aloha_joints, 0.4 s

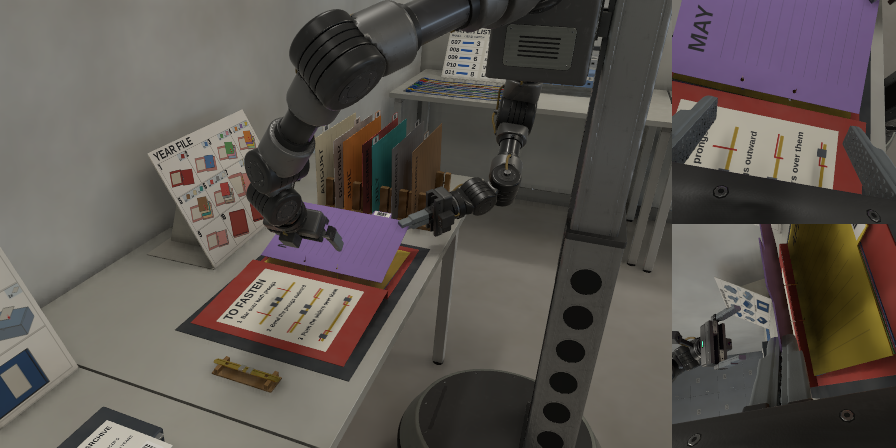R joints 8 14 -98 78 48 2 103, 296 73 85, 68 71 -20, 0 -27 -96, 0. L joints 68 59 -122 86 -17 31 -149, 415 339 145, -1 -70 -71, -100 1 0, 110. Torso joints 914. Base. Camera -40 1306 690, 35 -83 -43, -92 -39 1
[1.178, 1.026, -2.124, 1.509, -0.295, 0.544, -2.598, 1.00, 0.131, 0.243, -1.709, 1.361, 0.839, 0.036, 1.801, 0.00, 0.914, 0.000, 0.000, 0.000]

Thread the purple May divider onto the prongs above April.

[1.178, 1.026, -2.125, 1.509, -0.295, 0.544, -2.599, 1.00, 0.110, 0.204, -1.682, 1.230, 0.827, 0.113, 1.852, 0.00, 0.914, 0.000, 0.000, 0.000]
